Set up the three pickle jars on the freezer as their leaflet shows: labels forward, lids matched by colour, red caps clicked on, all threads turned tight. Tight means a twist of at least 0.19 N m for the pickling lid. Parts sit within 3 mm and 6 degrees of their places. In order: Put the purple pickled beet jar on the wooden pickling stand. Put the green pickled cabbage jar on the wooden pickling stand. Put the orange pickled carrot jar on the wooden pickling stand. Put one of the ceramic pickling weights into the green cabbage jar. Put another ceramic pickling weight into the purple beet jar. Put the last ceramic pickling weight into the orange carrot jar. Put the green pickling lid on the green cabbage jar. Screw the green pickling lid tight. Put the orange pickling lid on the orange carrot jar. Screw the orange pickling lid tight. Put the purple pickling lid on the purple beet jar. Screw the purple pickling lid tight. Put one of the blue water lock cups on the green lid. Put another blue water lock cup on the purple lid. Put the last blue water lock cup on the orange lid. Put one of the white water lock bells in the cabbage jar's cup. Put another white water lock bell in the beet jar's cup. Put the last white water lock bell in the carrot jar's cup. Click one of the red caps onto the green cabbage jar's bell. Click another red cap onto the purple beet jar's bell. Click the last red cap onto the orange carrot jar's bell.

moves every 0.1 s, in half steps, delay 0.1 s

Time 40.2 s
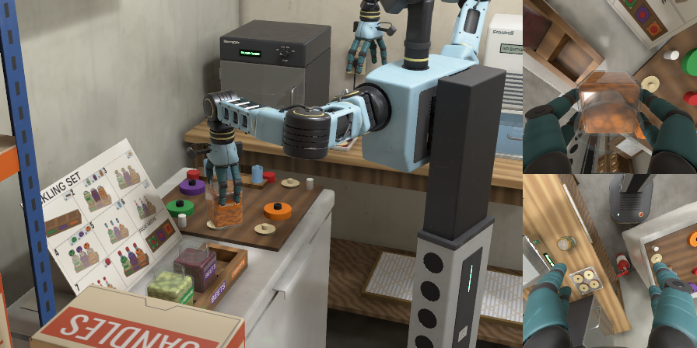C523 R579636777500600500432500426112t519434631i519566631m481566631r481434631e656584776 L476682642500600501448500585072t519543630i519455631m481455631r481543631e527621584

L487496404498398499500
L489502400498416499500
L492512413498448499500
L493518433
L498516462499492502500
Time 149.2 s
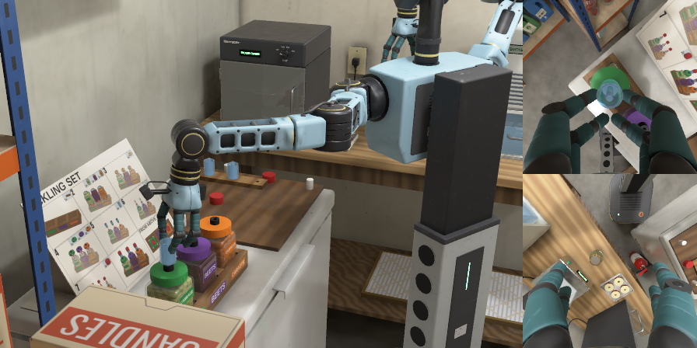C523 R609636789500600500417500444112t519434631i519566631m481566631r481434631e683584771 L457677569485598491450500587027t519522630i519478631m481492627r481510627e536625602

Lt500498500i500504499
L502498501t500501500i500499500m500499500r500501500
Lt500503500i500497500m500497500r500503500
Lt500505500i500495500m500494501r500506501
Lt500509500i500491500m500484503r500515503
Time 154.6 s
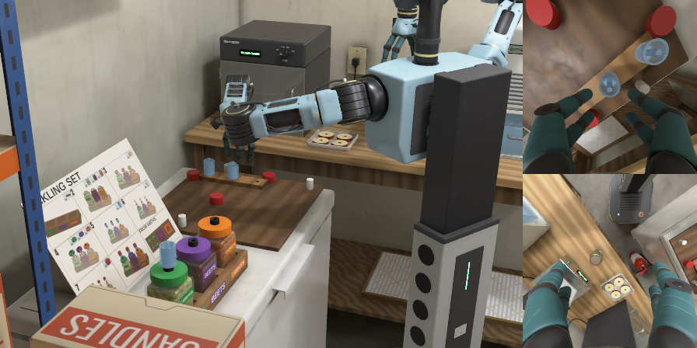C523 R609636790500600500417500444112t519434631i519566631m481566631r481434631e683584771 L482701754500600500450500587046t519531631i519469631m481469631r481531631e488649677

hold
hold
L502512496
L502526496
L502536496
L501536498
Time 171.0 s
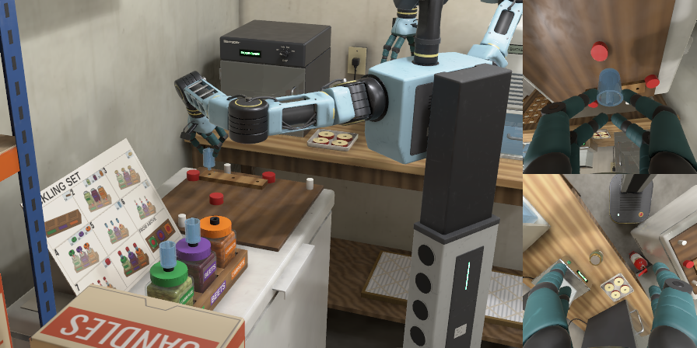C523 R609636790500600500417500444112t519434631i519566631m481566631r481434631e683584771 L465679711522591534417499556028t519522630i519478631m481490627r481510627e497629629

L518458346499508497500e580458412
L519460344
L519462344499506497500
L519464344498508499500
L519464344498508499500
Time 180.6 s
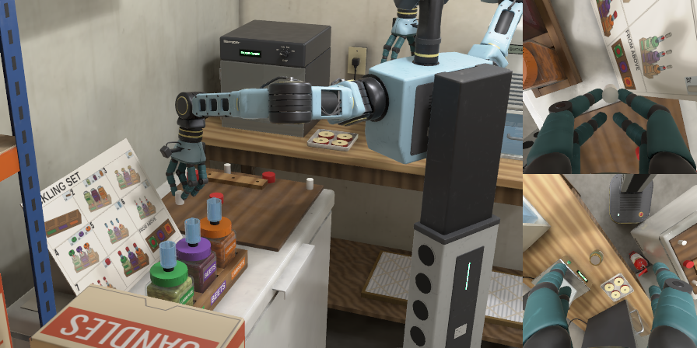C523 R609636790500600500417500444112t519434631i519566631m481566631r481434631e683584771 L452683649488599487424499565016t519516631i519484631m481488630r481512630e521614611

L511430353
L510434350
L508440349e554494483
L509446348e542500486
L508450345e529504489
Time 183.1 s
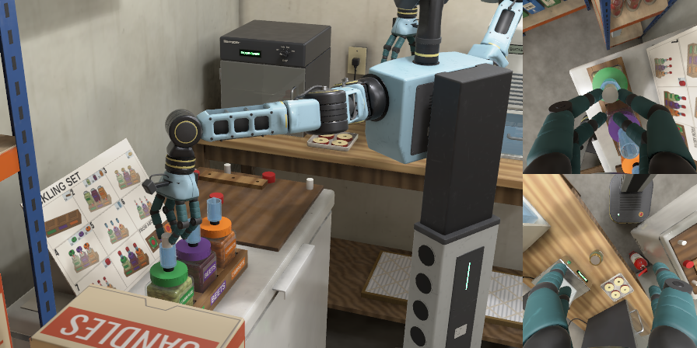C523 R609636789500600500417500444112t519434631i519566631m481566631r481434631e683584771 L456673570488598486423500564016t519516631i519484631m481488630r481512630e534618604

Lt500499500i500502500
Lt500501500i500499500m500499500r500501500
Lt500503500i500496500m500496500r500504500
Lt500505500i500494500m500494500r500506500
Lt500505500i500493500m500492501r500507501
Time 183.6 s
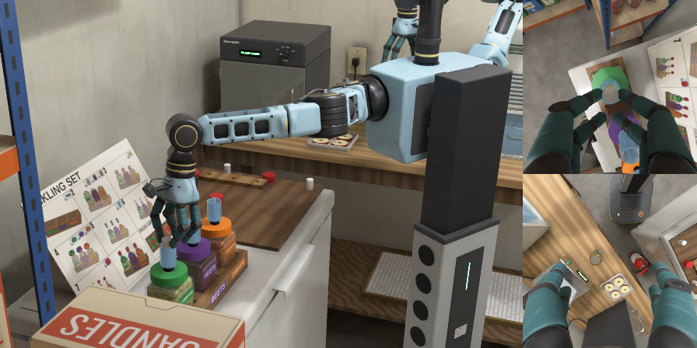C523 R609636789500600500417500444112t519434631i519566631m481566631r481434631e683584771 L455673571488598486423500564022t519520631i519481631m481485630r481515630e534619604

Lt500503500i500496500r500506501
Lt500501500m500495501
Lr500503501
hold
Li500501500
Lr500501500
hold
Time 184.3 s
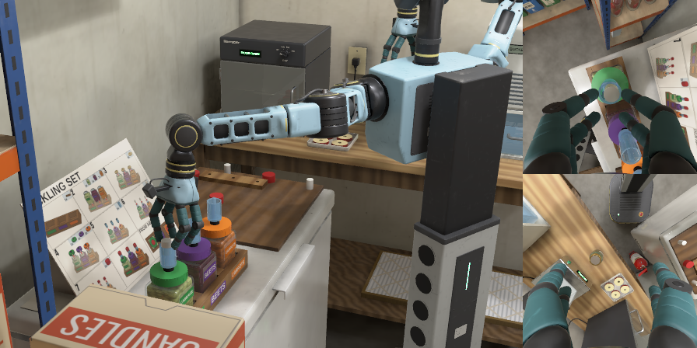C523 R609636789500600500417500444112t519434631i519566631m481566631r481434631e683584771 L455673570488598487423500564028t519522631i519478631m481478631r481522631e534619604

hold
L504480502
L504460506t500502500i500498500m500498500r500502500
L506450534501500498500
L508452568m500498500
L511466609503500497500
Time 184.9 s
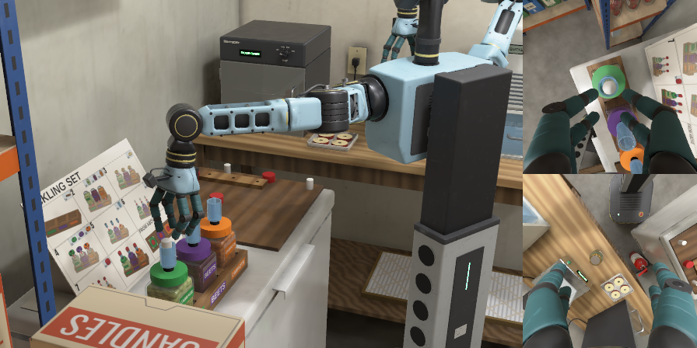C523 R609636789500600500417500444112t519434631i519566631m481566631r481434631e683584771 L456666577489598487423500564032t519524631i519477632m481476631r481524631e536615604

L516480637
L518492656503500497500e524482500
L519500663504500495500e513488501
L520508666506500496500
L521512664506500496500
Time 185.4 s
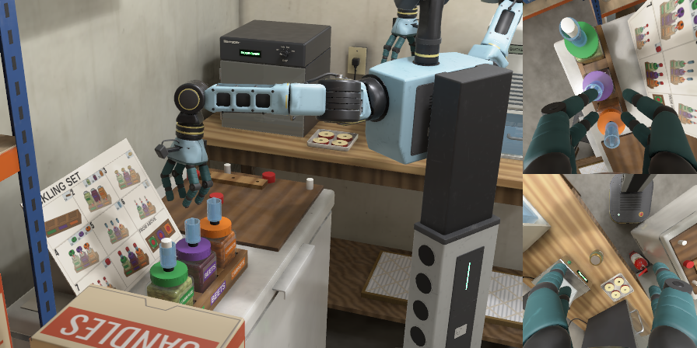C523 R609636789500600500417500444112t519434631i519566631m481566631r481434631e683584771 L459664607490599488423501564032t519524631i519476632m481476631r481524631e540610605

L519516663506500496500
L519520663506500496500
L519522665506500496500e447504515
L519526665506500496500
L519528663506502496500
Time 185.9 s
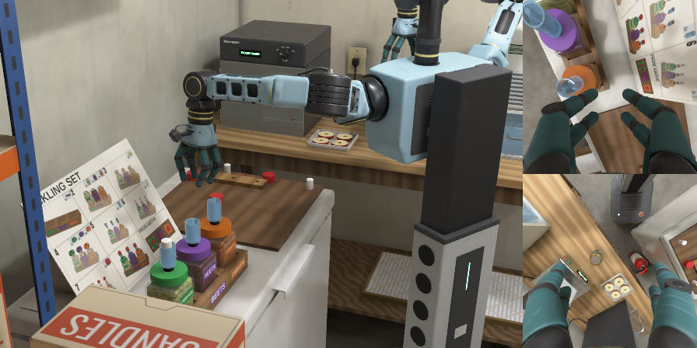C523 R609636789500600500417500444112t519434631i519566631m481566631r481434631e683584771 L462669642492599490423500564032t519524631i519476632m481476631r481524631e532609608

L520530661506500496500
L520530661506500496500
L520532661506500496500
L520534661e395552560
L520536661506500496500e393568574
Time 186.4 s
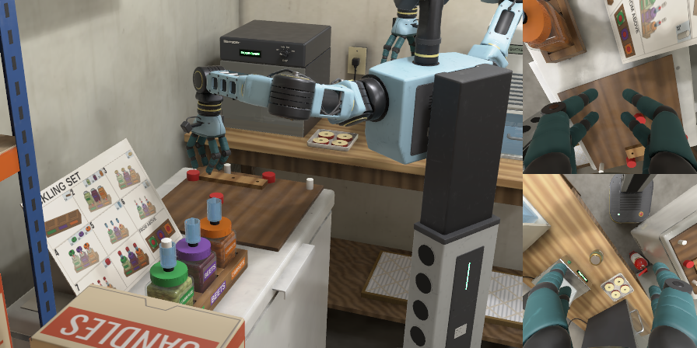C523 R609636790500600500417500444112t519434631i519566631m481566631r481434631e683584771 L466675676495600492423501564032t519524631i519476632m481476631r481524631e512614617

L520538661e395584588
L521540660505500498500
L519542659505500498500
L519544659505500498500e432606629
L519546659505500498500e450598638
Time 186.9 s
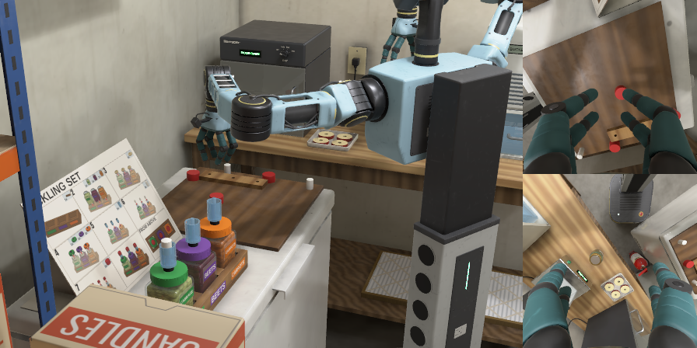C523 R609636790500600500417500444112t519434631i519566631m481566631r481434631e683584771 L469684710498600495423502564032t519524631i519476632m481476631r481524631e492635639

L521546660507500499500
L522550658
L521552655504500500500
L521554655504502500500
L520556652504502500500
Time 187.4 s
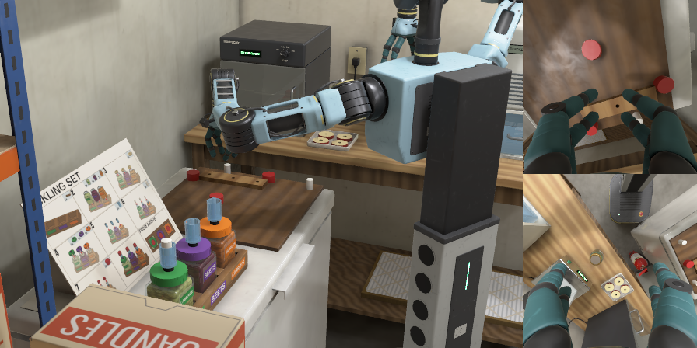C523 R609636790500600500417500444112t519434631i519566631m481566631r481434631e683584771 L473695743500600497423502564032t519524631i519476632m481476631r481524631e488651671

L519560645506500501500
L518560632
L514556603
L510546573
L506530540
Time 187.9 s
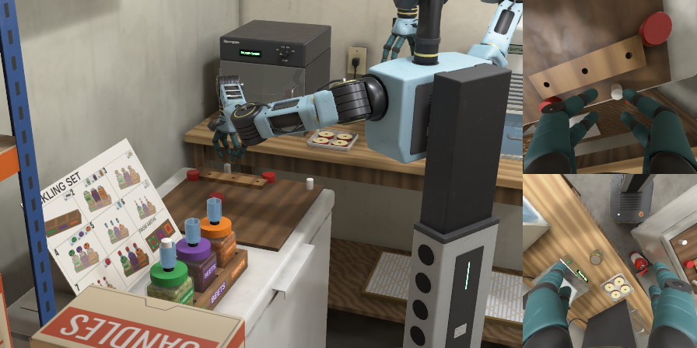C523 R609636790500600500417500444112t519434631i519566631m481566631r481434631e684584771 L476708770501600499423502564032t519524631i519476632m481476631r481524631e495655696

hold
hold
hold
hold
hold
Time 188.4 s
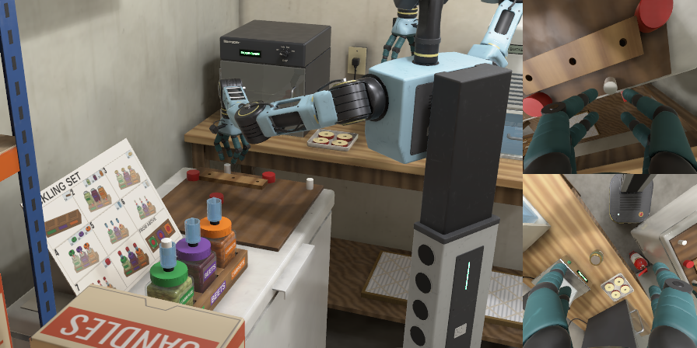C523 R609636790500600500417500444112t519434631i519566631m481566631r481434631e684584771 L476710772500600500423500564032t519524631i519476632m481476631r481524631e496655698

hold
hold
L500498496
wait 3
L499508497500502500500
L499518497
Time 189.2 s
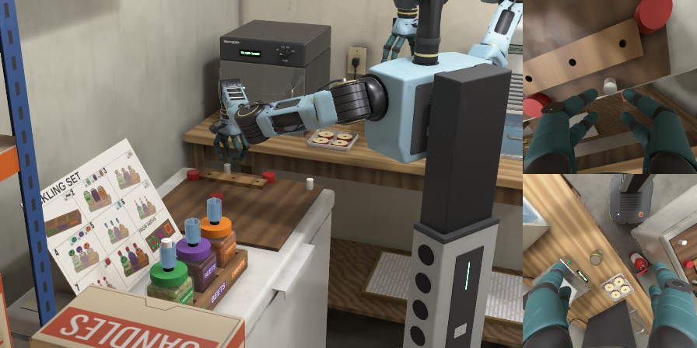C523 R609636790500600500417500444112t519434631i519566631m481566631r481434631e684584771 L476710772500600500424500564032t519524631i519476632m481476631r481524631e496655698

L499526497
L501528498
hold
L502510496
hold
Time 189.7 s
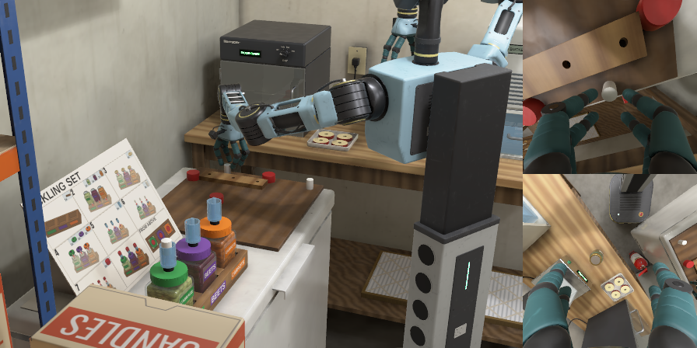C523 R609636790500600500417500444112t519434631i519566631m481566631r481434631e684584771 L475714771500600500424500565032t519524631i519476632m481476631r481524631e497657698

Lt500494500i500506500m500506500r500494500
Lm500510500
Lt500494500i500506500m500505500
Lt500494500i500506500m500505500r500494500
Lt500497499i500504499m500503499r500496499
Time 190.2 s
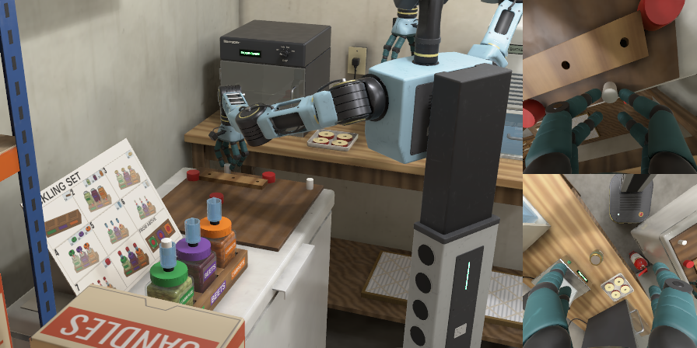C523 R609636790500600500417500444112t519434631i519566631m481566631r481434631e684584771 L475715771500600500424500565020t519518631i519482632m481483631r481518631e497657698

Lt500497498i500506497m500506498r500495498
Lt500496498i500507497m500506498r500495498
hold
Li500506499
Lm500501500
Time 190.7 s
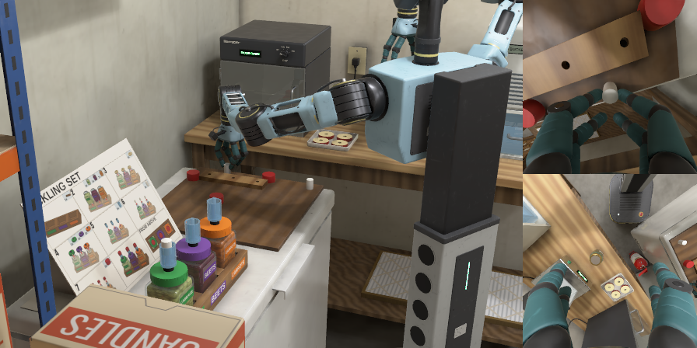C523 R609636790500600500417500444112t519434631i519566631m481566631r481434631e684584771 L475715771500600500424500565016t519516631i519484631m481489629r481512629e497657698

hold
hold
L502474496500498500500
L502448490500496500500
L504418467502492501500
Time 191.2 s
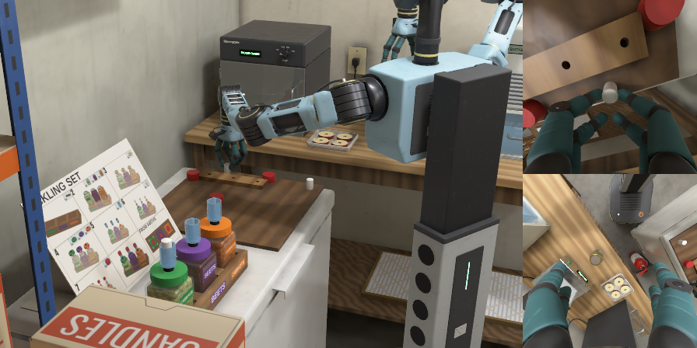C523 R609636790500600500417500444112t519434631i519566631m481566631r481434631e684584771 L475711771500600500423500564016t519516631i519484631m481490629r481511629e496656697

L507398437500488500500
L510394403501484498500
L510400377499482497500
L510414359499482497500
L508426349496482498500
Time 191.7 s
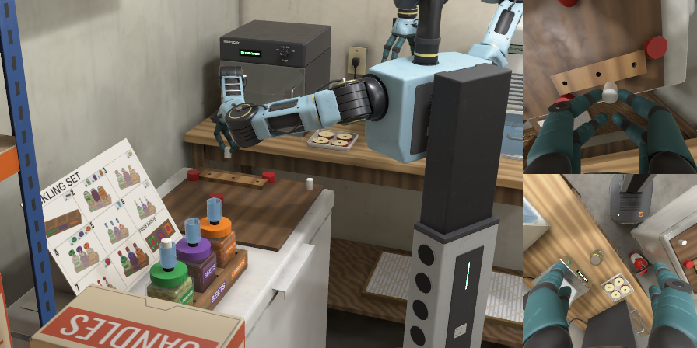C523 R609636790500600500417500444112t519434631i519566631m481566631r481434631e684584771 L477691752499600502417499555016t519516631i519484631m481490629r481511629e488651676

L506434344496482498500
L504440343496482498500
L503446341497482497500
L501450340497482497500
L500454337497482497500
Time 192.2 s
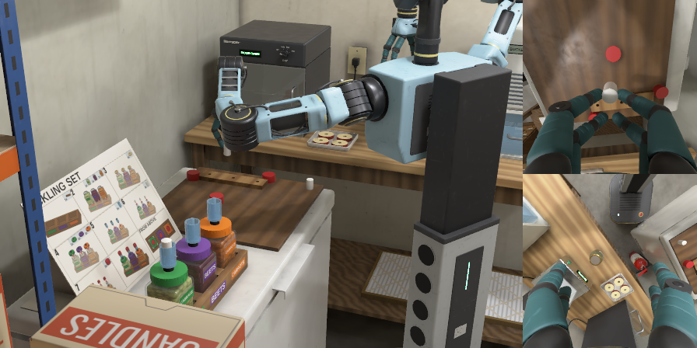C523 R609636790500600500417500444112t519434631i519566631m481566631r481434631e683584771 L477679722499600502411499545016t519516631i519484631m481490629r481511629e490637643

L498456336496482498500
L498458338496480498500
L496460337499480497500e622400393
L491462337499480497500e629426407
L490466337499482497500e626452424
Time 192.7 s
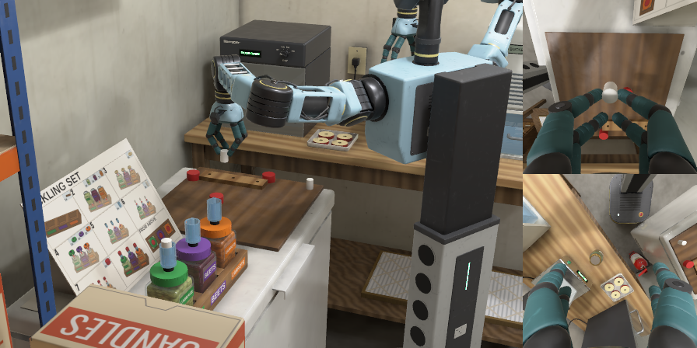C523 R609636790500600500417500444112t519434631i519566631m481566631r481434631e683584771 L476671687499600501405499532016t519516631i519484631m481490629r481511629e513613616

L488468336498482499500
L486470335498482499500
L484472334498480499500
L481472335498480499500
L480474334498480499500e560522475
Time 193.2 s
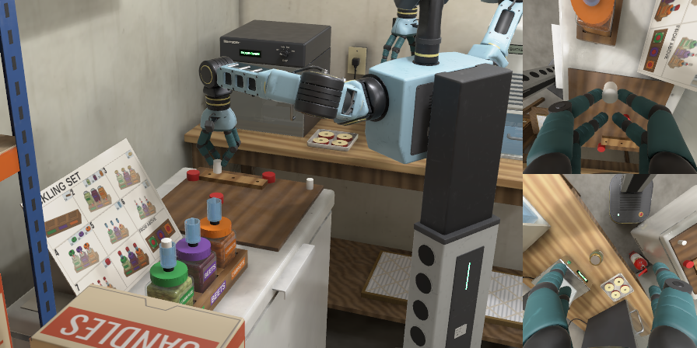C523 R609636789500600500417500444112t519434631i519566631m481566631r481434631e683584771 L472664649500600501402500517016t519516631i519484631m481490629r481511629e536608606

L475478334498482499500e543532478
L473482333498482499500e526526486
L472486335497482501500e514512493
L472490342497484501500e501506498
L470496354497488501500e484506501
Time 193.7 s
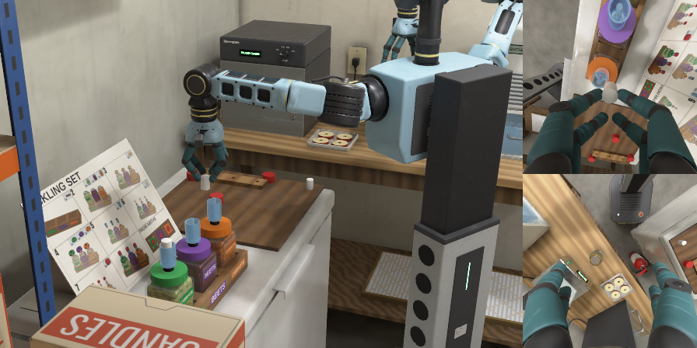C523 R609636789500600500417500444112t519434631i519566631m481566631r481434631e683584771 L466660615500600502400500504016t519516631i519484631m481490629r481511629e542613603

L475506383e481508502
L482514415t500497500i500507497
L490512451
hold
L501502494
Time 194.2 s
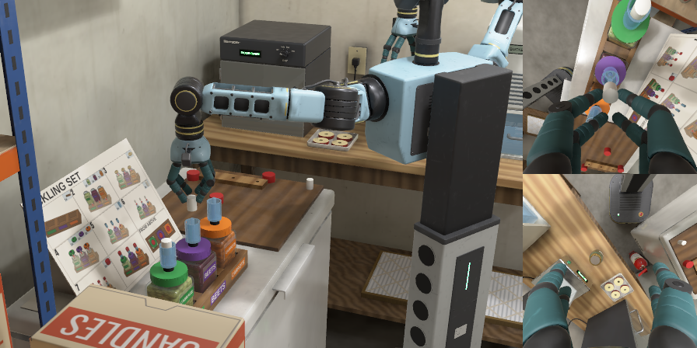C523 R609636789500600500417500444112t519434631i519566631m481566631r481434631e683584771 L462662598501600502400501501016t519517631i519485631m481490629r481511629e538615604

L503500499
L503498499497498501500
hold
hold
hold
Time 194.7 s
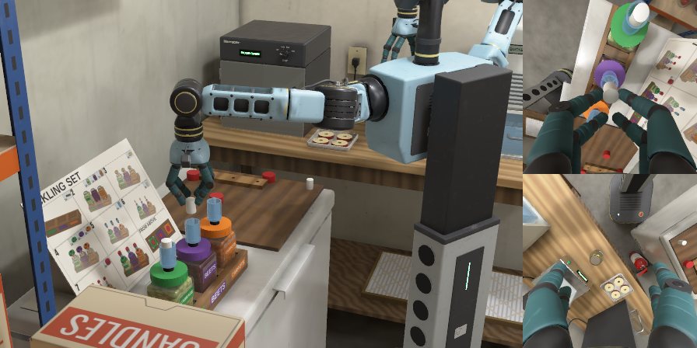C523 R609636789500600500417500444112t519434631i519566631m481566631r481434631e683584771 L462662597500600500400500501016t519517632i519485631m481490629r481511629e538614604

Li500505498
hold
L503498503
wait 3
L504512502
L505526503
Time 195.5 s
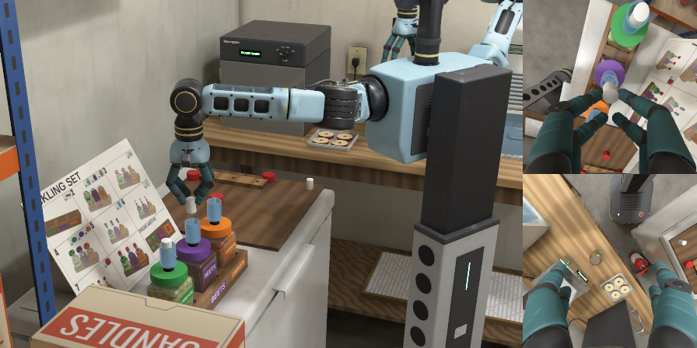C523 R609636789500600500417500444112t519434631i519566631m481566631r481434631e683584771 L462662597500600500400500500016t519517631i519485631m481490629r481511629e538614604

L506536501
L504538500
L502538501
L502536501
L502524501
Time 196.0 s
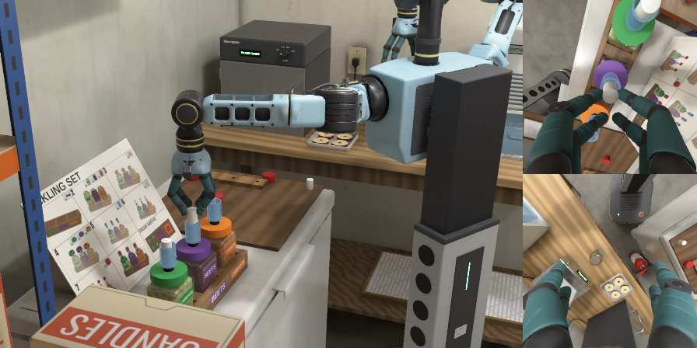C523 R609636789500600500417500444112t519434631i519566631m481566631r481434631e683584771 L463670598500600500400500500016t519517631i519485631m481490629r481511629e539617603

Li500504499
Lt500499500i500501500
Lt500501500i500499500m500499500r500501500
Lt500504500i500497500m500496500r500504500
Lt500505499i500495499m500494500r500506500
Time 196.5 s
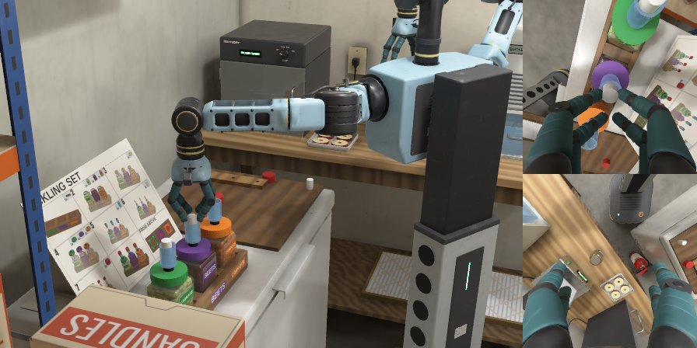C523 R609636789500600500417500444112t519434631i519566631m481566631r481434631e683584771 L463672598500600500400500501019t519518632i519483631m481490629r481512629e539617603

Lt500505500i500495500m500491501r500507501
Lt500502500i500497500m500492501r500507501
Lm500494501r500505501
hold
Lm500498501r500502501
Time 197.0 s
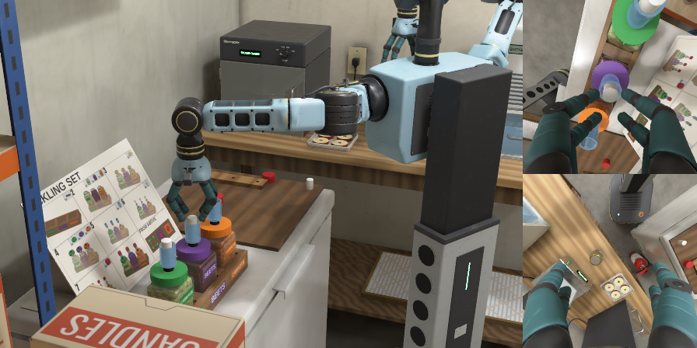C523 R609636789500600500417500444112t519434631i519566631m481566631r481434631e683584771 L463672598500600500400500500028t519523631i519479631m481479630r481520630e539617603

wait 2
L502480501
L503460508502504501500t500502500i500497500m500498500r500502500
L507450536502512501500e506490501
L516452571503522499500m500498500r500502500e511490501
L525466613504534500500e514496498
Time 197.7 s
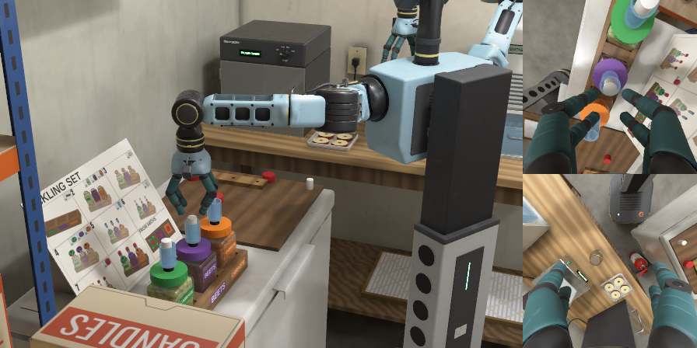C523 R609636789500600500417500444112t519434631i519566631m481566631r481434631e683584771 L463667601500600501400500505031t519524631i519477631m481477631r481523631e540615603

L537480640507540499500e514500498
L544496657508546497500e508504497
L552508660508546497500e498506499
L556516660508548497500e489510499
L561520658508546497500e479512502
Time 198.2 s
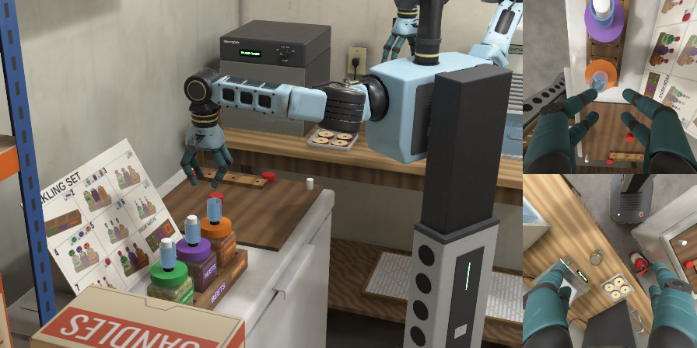C523 R609636789500600500417500444112t519434631i519566631m481566631r481434631e683584771 L472665635501600504407500538032t519524631i519476631m481476631r481524631e541616603

L564526657509548495500e467512505
L569530655509548495500e454514509
L573534653507548494500
L576538650507546494500
L581542645508546493500
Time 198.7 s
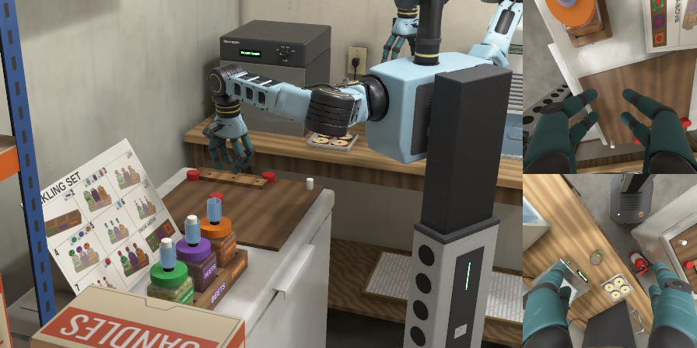C523 R609636789500600500417500444112t519434631i519566631m481566631r481434631e683584771 L484670664505600506424500565032t519524631i519476631m481476631r481524631e531618605

L583544644508546493500
L587546641508548493500e388528561
L588550638507548494500e381538577
L592552635507546494500e378550598
L595554632505546494500
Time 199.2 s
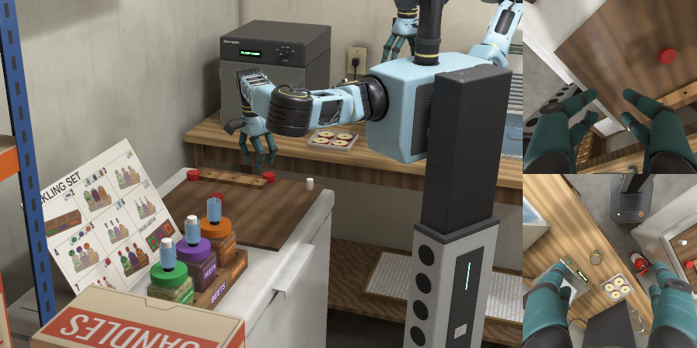C523 R609636790500600500417500444112t519434631i519566631m481566631r481434631e683584771 L503682698512599505453501588032t519524631i519476631m481476631r481524631e507624619

L599558629506546492500
L602560627506548492500
L605564621505546494500
L609568617503546493500e454590671
L606570609503540495500
